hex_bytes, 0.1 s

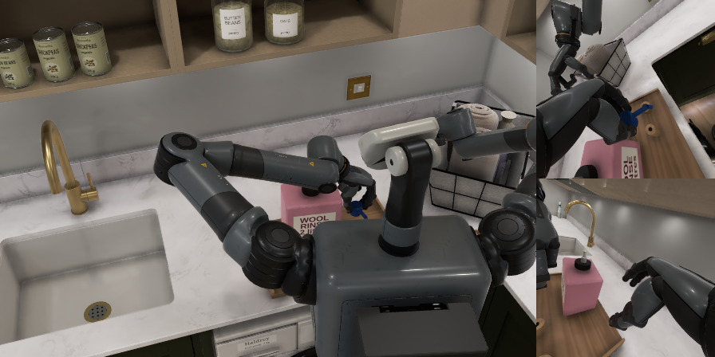R 298 956 1255, -45 89 -7, -74 -32 59, 71, tips 17 3 124, 27 90 125, 6 90 124, -13 40 67. L 203 986 1092, -1 100 0, -89 -1 -45, 27, tips 17 -24 123, 25 -65 124, 6 -69 125, -13 -41 58. Camera 2108, -2 63 78, 100 3 0

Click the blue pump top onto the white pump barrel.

80080080080080080043A8008008008008008008008008008008008006FE869783801803885DFA800800800800800800800800800800800800
